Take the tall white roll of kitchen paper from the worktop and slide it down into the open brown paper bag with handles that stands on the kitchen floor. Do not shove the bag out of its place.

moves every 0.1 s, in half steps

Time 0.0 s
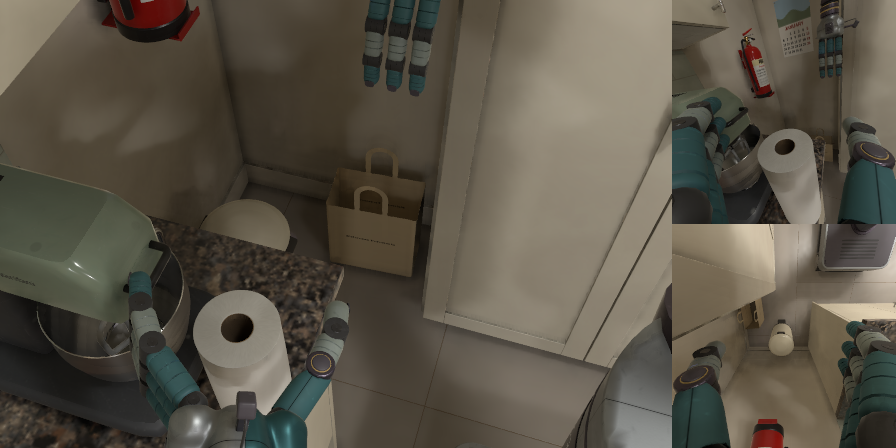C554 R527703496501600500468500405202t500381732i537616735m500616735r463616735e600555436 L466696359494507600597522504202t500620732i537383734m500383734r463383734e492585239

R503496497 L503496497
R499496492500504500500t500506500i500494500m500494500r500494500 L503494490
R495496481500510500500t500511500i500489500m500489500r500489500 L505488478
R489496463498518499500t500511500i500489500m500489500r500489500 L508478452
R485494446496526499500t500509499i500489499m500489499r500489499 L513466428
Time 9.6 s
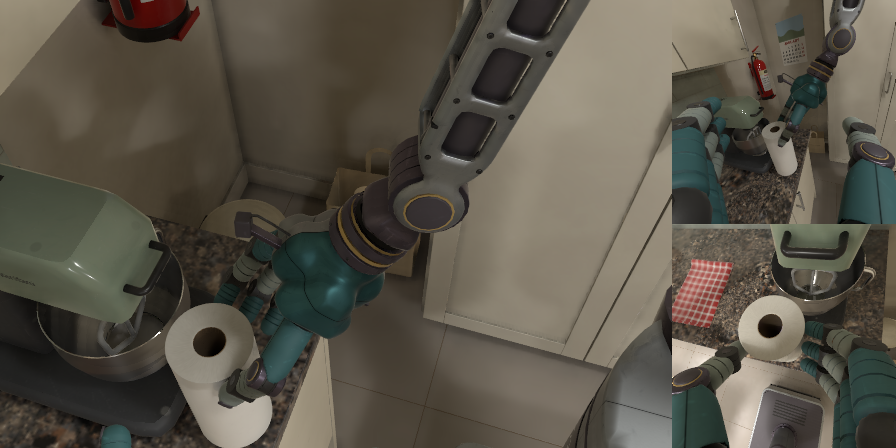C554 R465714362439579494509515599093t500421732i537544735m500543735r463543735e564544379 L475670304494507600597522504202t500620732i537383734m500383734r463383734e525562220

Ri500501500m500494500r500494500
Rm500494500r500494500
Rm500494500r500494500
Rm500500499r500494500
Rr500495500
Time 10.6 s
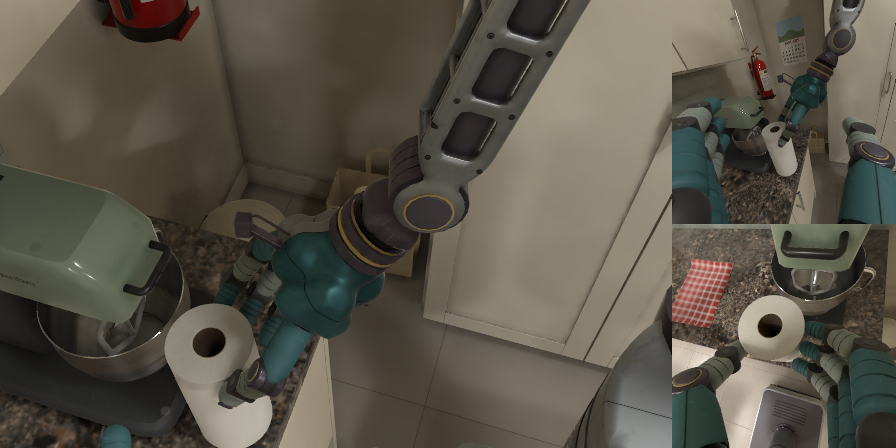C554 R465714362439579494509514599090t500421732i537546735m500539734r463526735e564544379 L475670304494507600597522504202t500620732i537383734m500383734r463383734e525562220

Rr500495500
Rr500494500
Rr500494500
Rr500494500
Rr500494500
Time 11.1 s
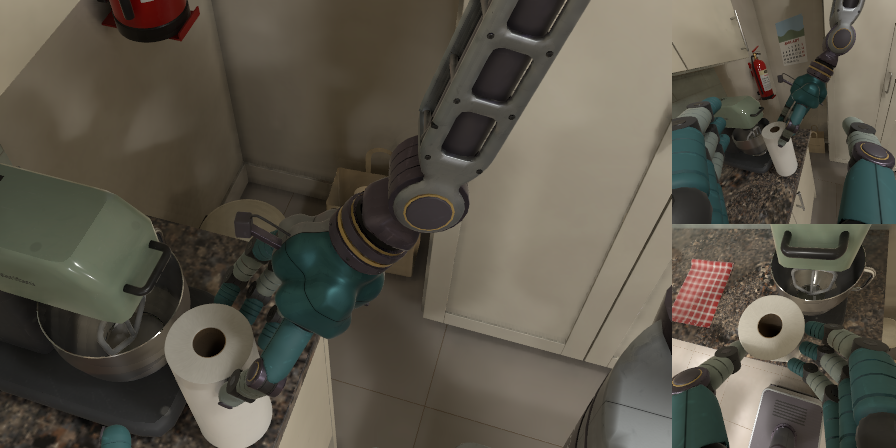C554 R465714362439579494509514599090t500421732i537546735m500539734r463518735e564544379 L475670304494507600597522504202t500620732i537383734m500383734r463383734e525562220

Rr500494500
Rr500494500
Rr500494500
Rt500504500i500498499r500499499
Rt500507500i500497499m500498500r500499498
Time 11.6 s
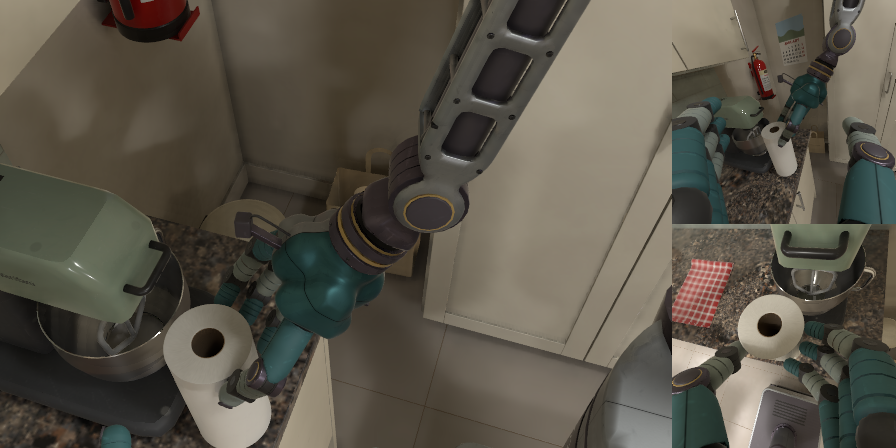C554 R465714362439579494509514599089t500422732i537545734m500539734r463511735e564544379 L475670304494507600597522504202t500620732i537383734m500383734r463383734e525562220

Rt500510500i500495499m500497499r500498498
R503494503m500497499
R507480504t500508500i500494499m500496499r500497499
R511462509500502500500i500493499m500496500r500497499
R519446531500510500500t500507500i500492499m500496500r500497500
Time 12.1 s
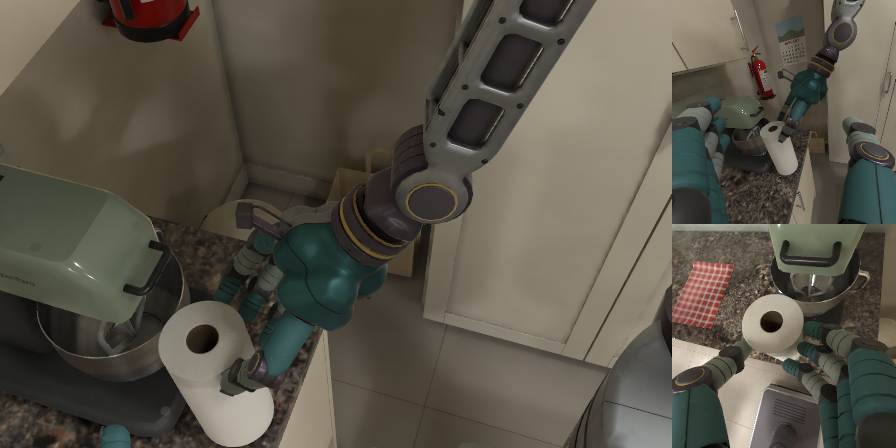C554 R466709363439579495510514598077t500430732i537541734m500535734r463509733e568542379 L475670304495507600597522504202t500620732i537383734m500383734r463383734e525562220

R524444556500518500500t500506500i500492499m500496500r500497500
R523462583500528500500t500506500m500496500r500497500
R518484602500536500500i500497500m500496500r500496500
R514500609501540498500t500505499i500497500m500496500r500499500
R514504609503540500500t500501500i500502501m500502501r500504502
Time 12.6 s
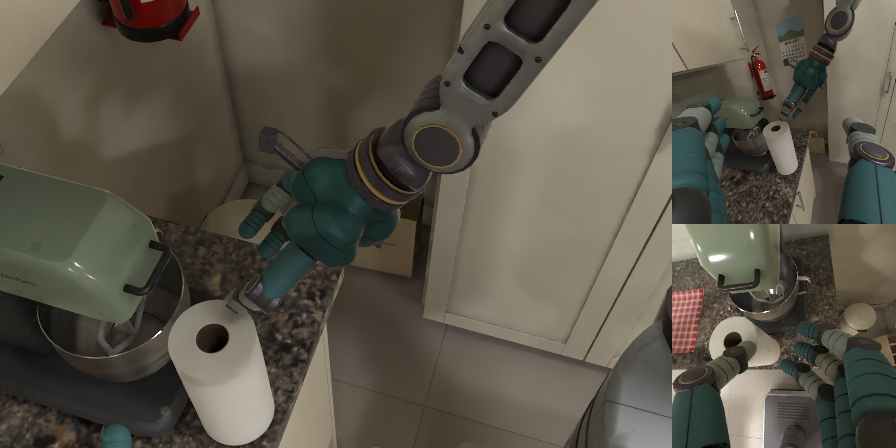C554 R471703387440579510536516592064t500437732i537534733m500529734r463505733e580538379 L475670304494507600597522504202t500620732i537383734m500383734r463383734e525562220

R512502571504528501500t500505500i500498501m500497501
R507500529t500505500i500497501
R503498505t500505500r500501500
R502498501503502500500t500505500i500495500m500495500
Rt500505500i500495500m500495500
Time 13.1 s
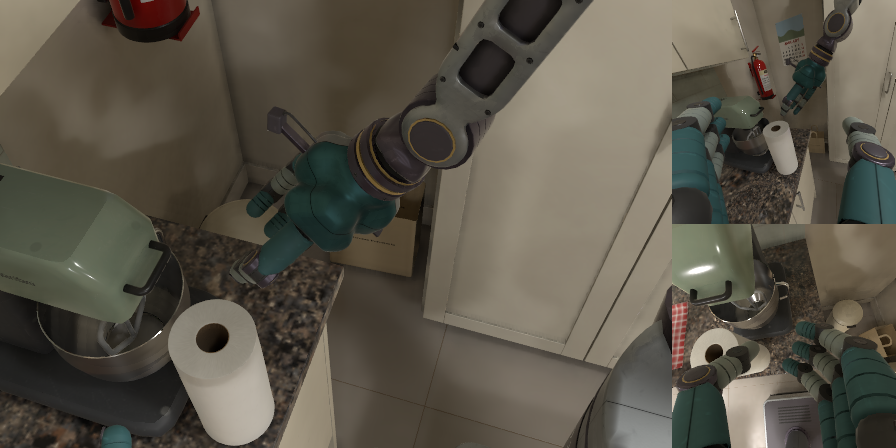C554 R472704393441579516544515589055t500443732i537531734m500525735r463509734e578538376 L475670304494507600597522504202t500620732i537383734m500383734r463383734e525562220

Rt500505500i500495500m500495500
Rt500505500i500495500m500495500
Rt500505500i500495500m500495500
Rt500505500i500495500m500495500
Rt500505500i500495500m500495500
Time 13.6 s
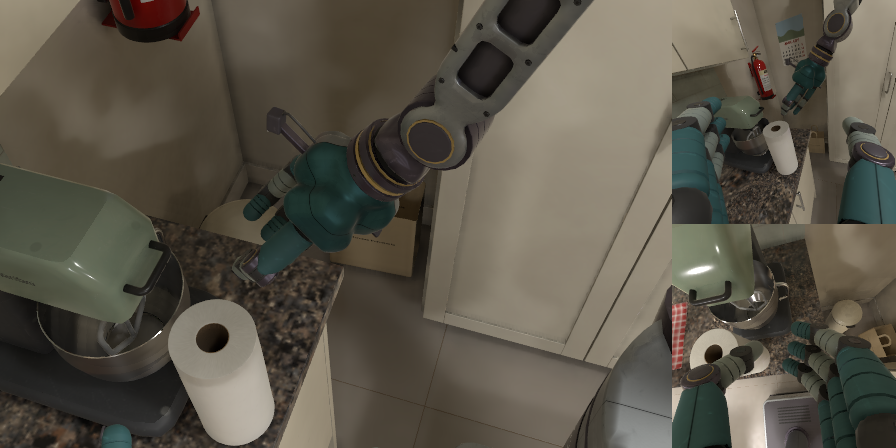C554 R472704393441579516544514589041t500449732i537523735m500518735r463509734e578538375 L475670304494507600597522504202t500620732i537383734m500383734r463383734e525562220

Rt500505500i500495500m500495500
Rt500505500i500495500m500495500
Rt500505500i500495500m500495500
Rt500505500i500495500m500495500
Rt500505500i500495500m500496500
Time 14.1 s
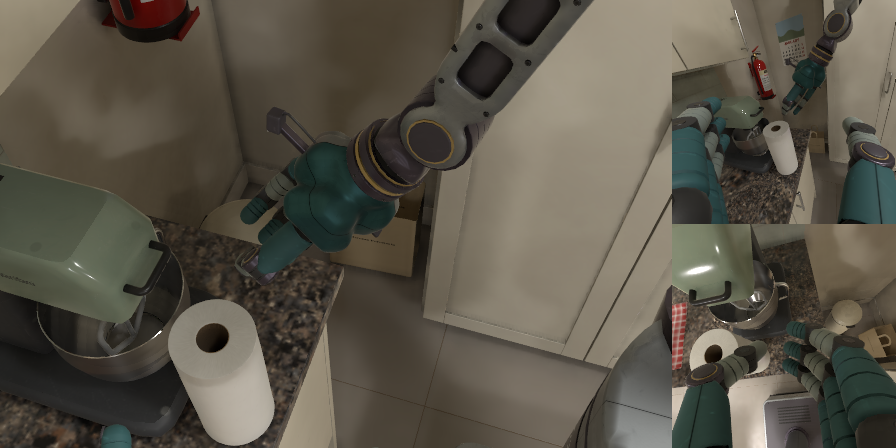C554 R472704393441579517544514589026t500456732i537516735m500511735r463509734e578538375 L475670304494507600597522504202t500620732i537383734m500383734r463383734e525562220

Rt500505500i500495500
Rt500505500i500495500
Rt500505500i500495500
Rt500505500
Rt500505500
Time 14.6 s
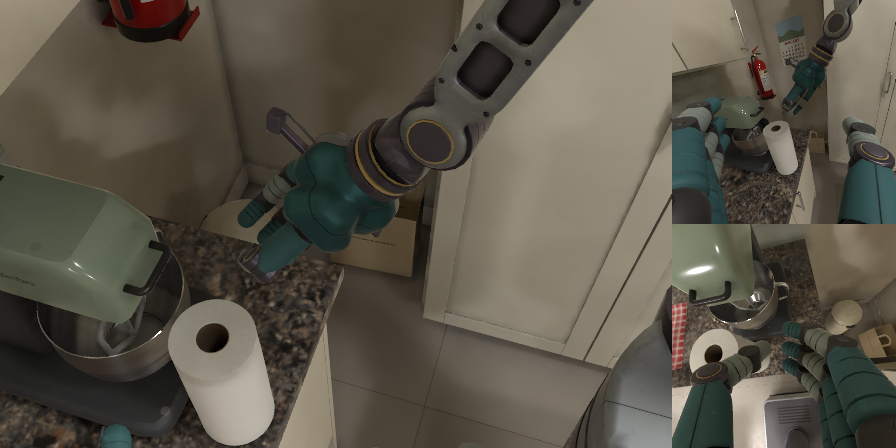C554 R472704393441579516544514589018t500463732i537509735m500509735r463509734e578538375 L475670304494507600597522504202t500620732i537383734m500383734r463383734e525562220

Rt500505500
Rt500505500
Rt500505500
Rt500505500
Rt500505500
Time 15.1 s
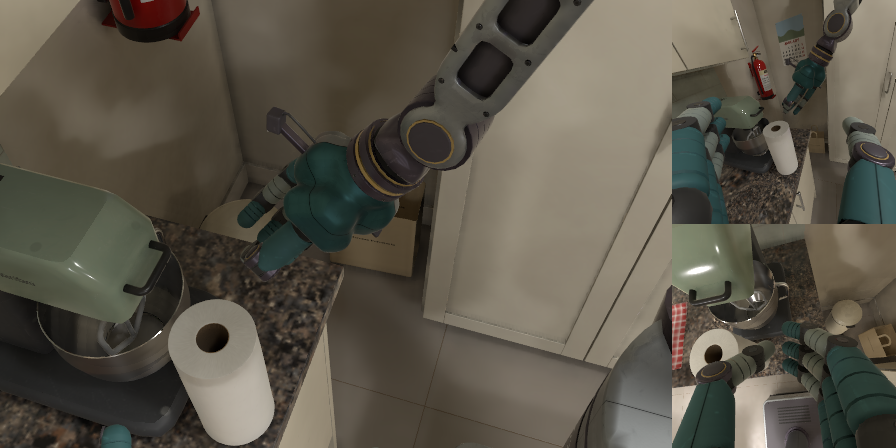C554 R472704393441579516544514589011t500470732i537509735m500509735r463509734e578538375 L475670304494507600597522504202t500620732i537383734m500383734r463383734e525562220

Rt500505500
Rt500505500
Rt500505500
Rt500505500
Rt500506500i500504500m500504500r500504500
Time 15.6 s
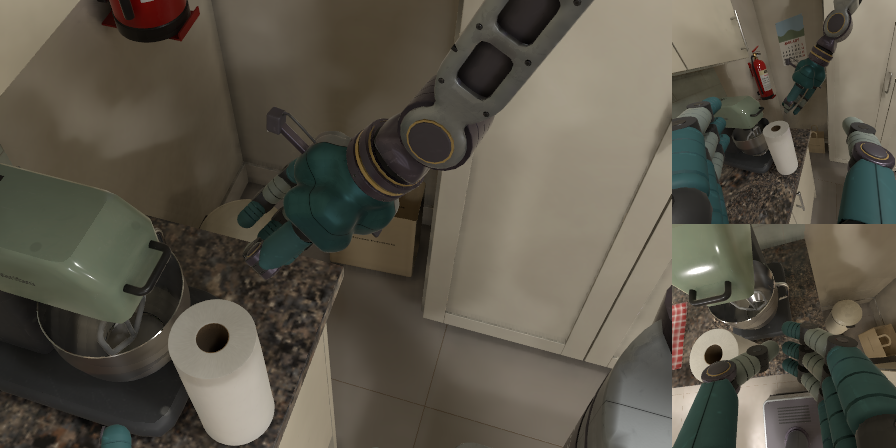C554 R472704393441579516544514589003t500477732i537509735m500509735r463509734e578538375 L475670304494507600597522504202t500620732i537383734m500383734r463383734e525562220

R503492497t500499500i500513500m500513500r500513500
R500484490t500492500i500518500m500518500r500518500
R497478485t500485500i500519500m500519500r500519500
R495476483501500498500t500482500i500519500m500519500r500519500
R495478483t500481500i500519500m500519500r500519500
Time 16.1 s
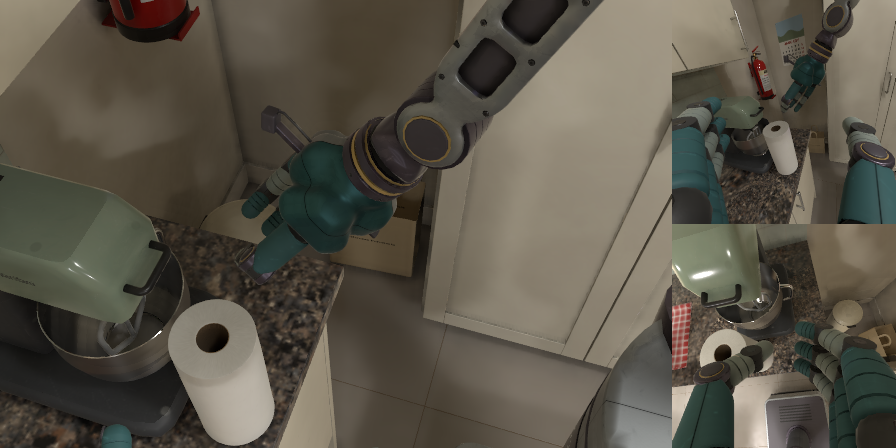C554 R471700390441579516544514589042t500464732i537534734m500534735r463534734e581537371 L475670304495507600597522504202t500620732i537383734m500383734r463383734e525562220

R495480481503500500500t500481500i500519500m500519500r500519500
R495482481t500481500i500519500m500518500r500519500
R495482481503500500500t500481500i500518500m500518500r500518500
R495482481503500500500t500481500i500518500m500518500r500518500
R494484479t500481500i500518500m500518500r500518500
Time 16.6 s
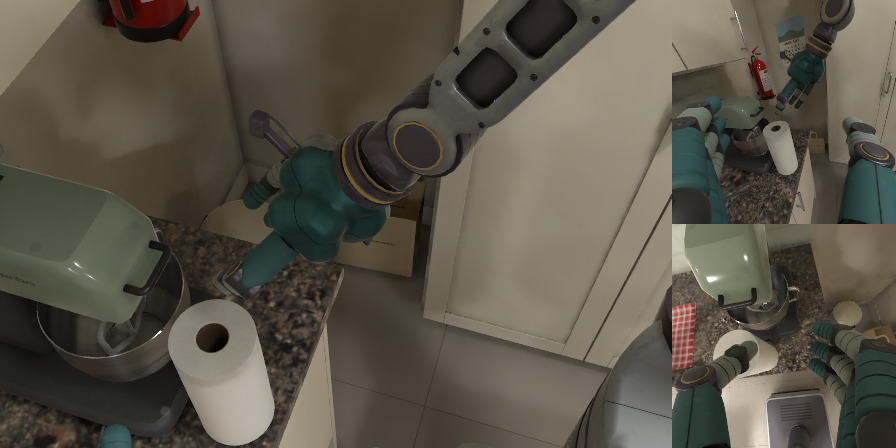C554 R469696385442579518544512589098t500436732i537562735m500562735r463562734e584536360 L475670304495507600597522504202t500620732i537383734m500383734r463383734e525562220

R494486479503500500500t500481500i500518500m500518500r500518500
R494486479t500481500i500518500m500518500r500518500
R495488478t500484500i500515500m500515500r500515500
R494488479503500500500
R494490479
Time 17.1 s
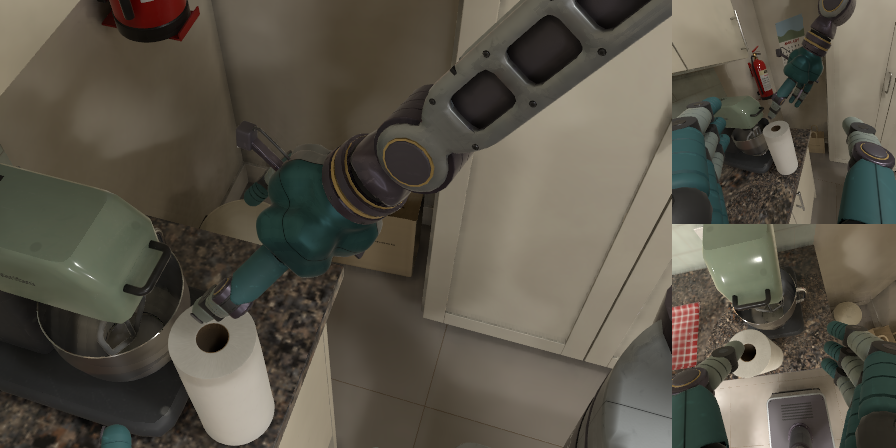C554 R466693379442579519544511589143t500413732i537585735m500584735r463585735e585537349 L475670304494507600597522504202t500620732i537383734m500383734r463383734e525562220

R492490478503498500500
R494492479
R494492479
R494494479501500498500
R494494479
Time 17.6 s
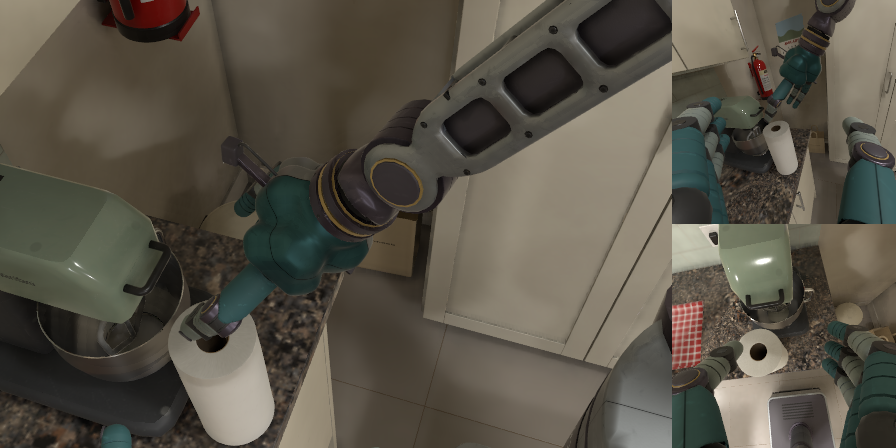C554 R464692373443580520543509590144t500412732i537585735m500585735r463585735e585538339 L475670304494507600597522504202t500620732i537383734m500383734r463383734e525562220

R493496477
R494496479502500501500
R494496479
R494496479503498500500
R494496479
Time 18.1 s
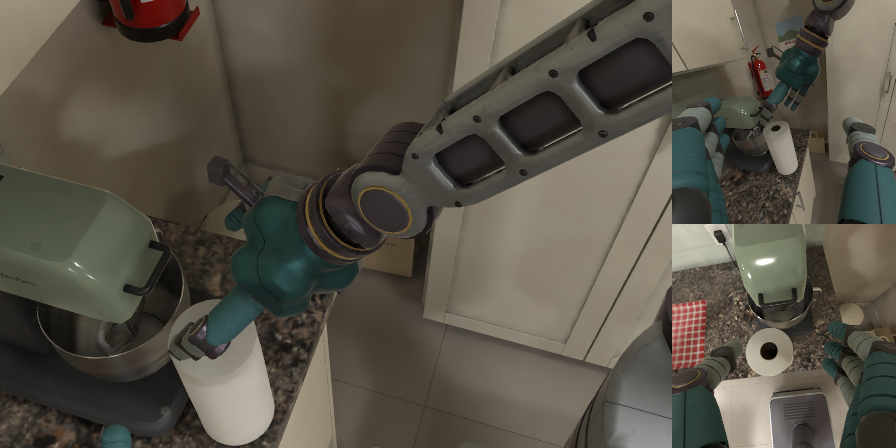C554 R461692367443580521543507590144t500412732i537585735m500585735r463585735e585541329 L475670304494507600597522504202t500620732i537383734m500383734r463383734e525562220

R494498479
R495498481500500500500
R492496481
R492496481501500498500
R494496479
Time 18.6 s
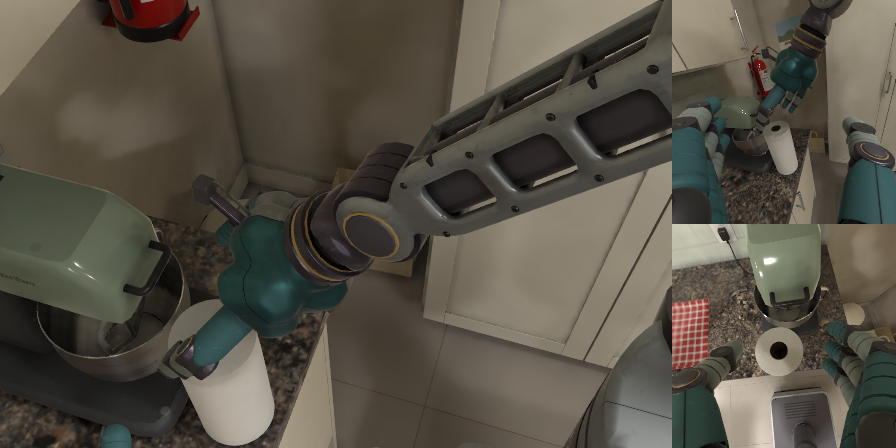C554 R459692362444580522544506590144t500412732i537585735m500585735r463585735e585545321 L475670304494507600597522504202t500620732i537383734m500383734r463383734e525562220

R495496481
R497496482502500501500
R499498489
hold
R502496501
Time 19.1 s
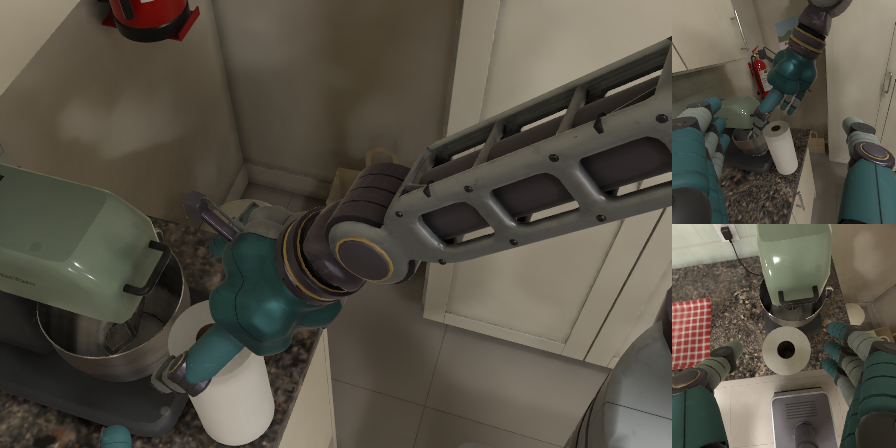C554 R457692358444580522544505590144t500412732i537585735m500585735r463585735e585548314 L475670304494507600597522504202t500620732i537383734m500383734r463383734e525562221

hold
hold
hold
R503514503t500503500i500497500m500498500r500497500
R502534501t500505500i500499500m500500499r500499500
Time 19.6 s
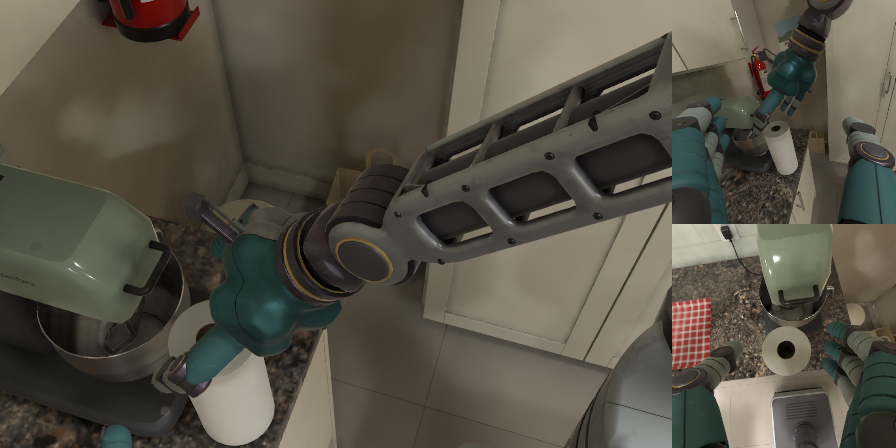C554 R457694359444580522544505590142t500414732i537584735m500584735r463584735e584547315 L475670304494507600597522504202t500620732i537383734m500383734r463383734e525562221

R500558503t500508500i500498500m500498500r500498500
R500570503t500504500i500496500m500496500r500496500
R502572504t500501500m500495500r500495500
R503564503t500500499i500496500m500495500r500495500
R504550501t500501500i500495500m500495500r500495500
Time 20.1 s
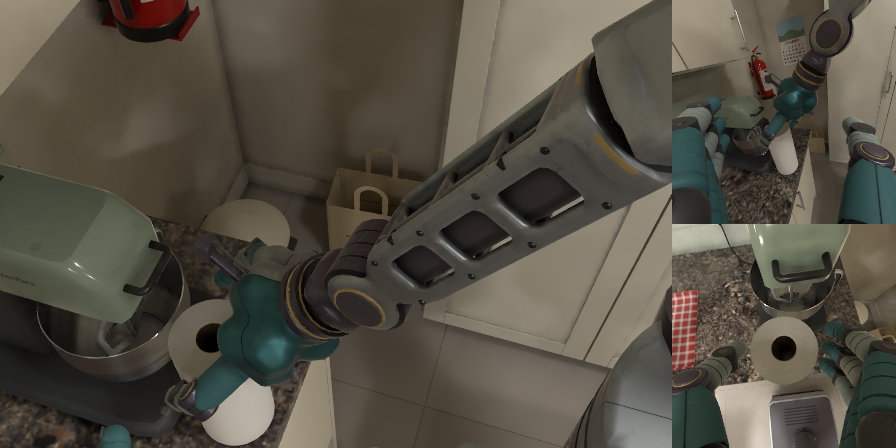C554 R456712359444579524544504590133t500418732i537580735m500579735r463579734e569550322 L475670304494507600597522504202t500620732i537383734m500383734r463383734e525562221

R503536500
R503518500t500503500
Rt500501500i500499500
Rt500505500i500498500m500497500r500497500
Rt500503500i500496500
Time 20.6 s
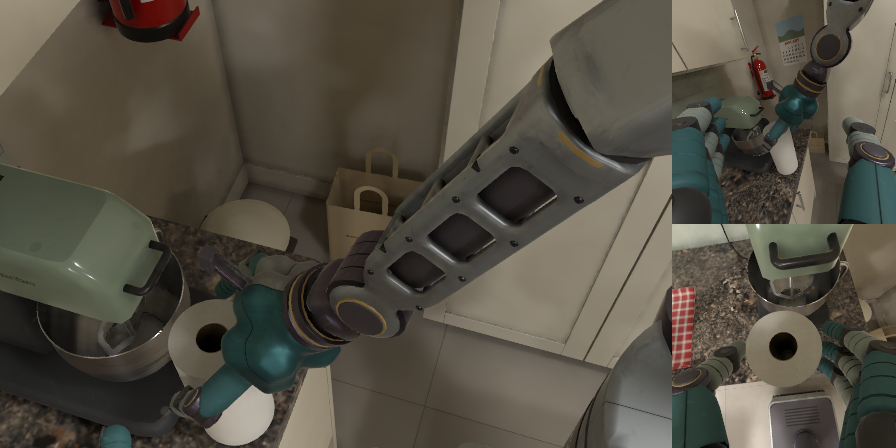C554 R456716359444580523544505590126t500421732i537576735m500575735r463575734e563551327 L475670304494507600597522504202t500620732i537383734m500383734r463383734e525562221

Rt500504500i500495500m500495500r500495500
Rt500503500i500495500m500495500r500495500
Rt500503500i500495500m500495500r500495500
Rt500503500i500495500m500495500r500495500
Rt500503500i500495500m500495500r500495500
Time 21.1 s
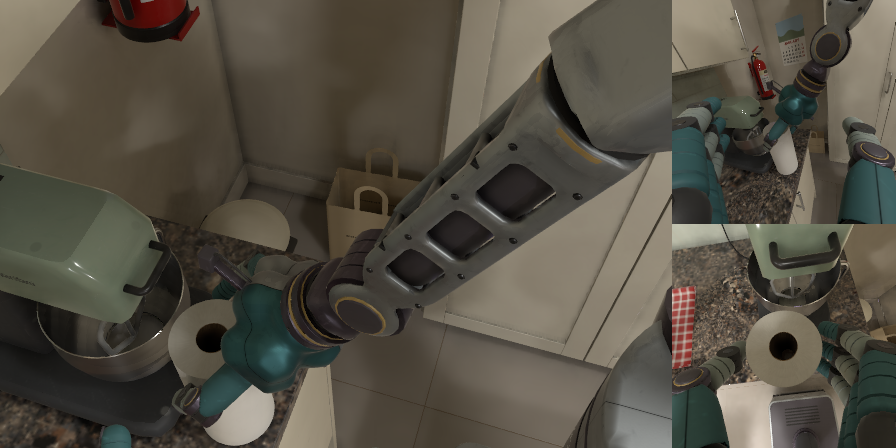C554 R456716359444580522543505590115t500425732i537568735m500569735r463568734e563551327 L475670304494507600597522504202t500620732i537383734m500383734r463383734e525562221

Rt500504500i500495500m500495500r500495500
Rt500505500i500495500m500499500r500495500
Rt500505500i500495500m500501500r500495500
Rt500505500i500495500r500495500
Rt500505500i500495500r500495500
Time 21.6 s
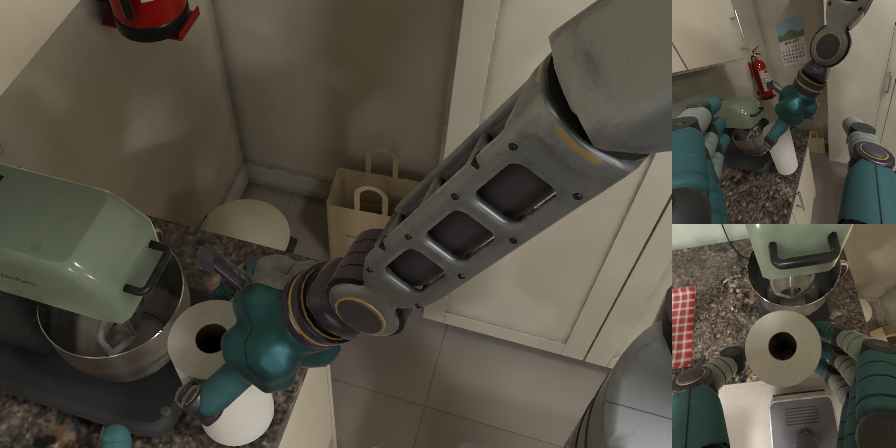C554 R456716359444580522543505590108t500431732i537561735m500568735r463562735e563551327 L475670304494507600597522504202t500620732i537383734m500383734r463383734e525562221

Rt500505500i500495500r500501500
Rt500499500i500495500r500501500
Rt500499500i500495500
Rt500501500i500499500m500499500r500499500
Rt500506500i500499500m500497500r500497500
Rt500510499i500498499m500496500r500495500
Rt500510499i500496499m500495500
R504496501t500510499i500495499r500495499
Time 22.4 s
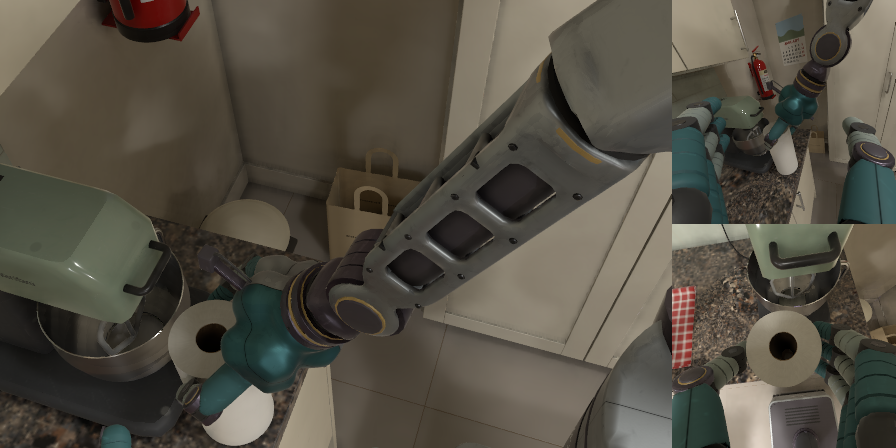C554 R456716359444580522543505590104t500434732i537557734m500566735r463562735e563551327 L475670304494507600597522504202t500620732i537383734m500383734r463383734e525562221

R513482500i500494499m500494499r500494499
R521468499m500494500
R527458499t500509500i500494500r500495500
R524462499
R514474501
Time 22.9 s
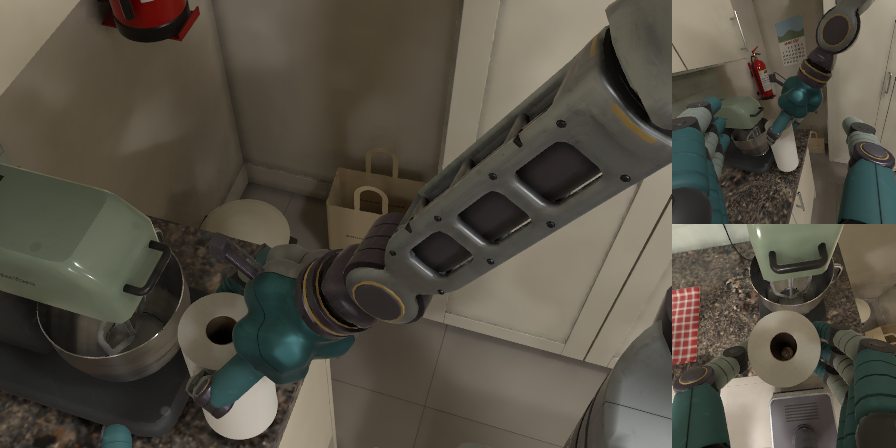C554 R461709358444580521543506590100t500436732i537556735m500565735r463559734e571547326 L475670304495507600597522504202t500620732i537383734m500383734r463383734e525562221

Rt500509499i500494499m500494499r500496500
hold
Rt500509499i500493499m500494499r500495500
hold
hold
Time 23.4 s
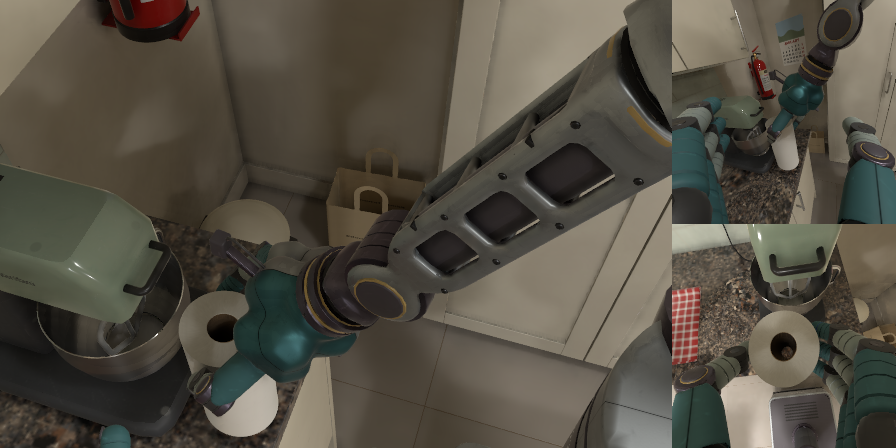C554 R461709358444580522543506590097t500437732i537554734m500563734r463557734e573547325 L475670304494507600597522504202t500620732i537383734m500383734r463383734e525562220

hold
R505496504
hold
Rt500510499i500493500m500495500r500496500
hold
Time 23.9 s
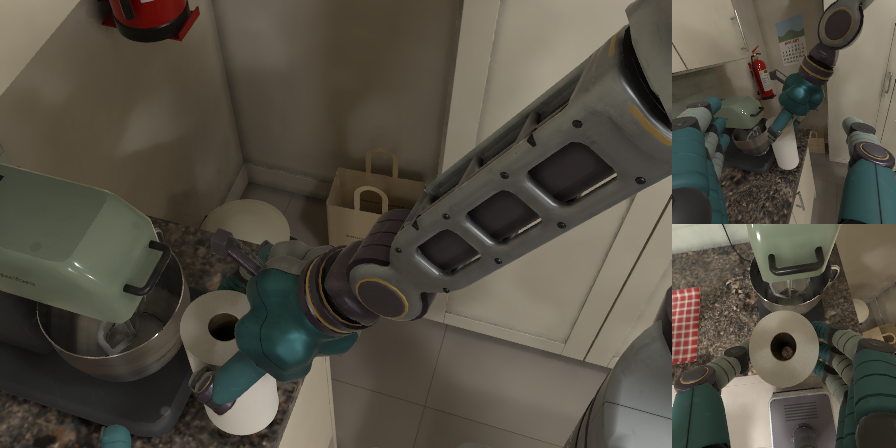C554 R461709359444580522543505590096t500438732i537554734m500562734r463557735e573547325 L475670304494507600597522504202t500620732i537383734m500383734r463383734e525562221

hold
R506496518500504500500
R510496539500508500500
R514494565500514500500
R519494585500520500500
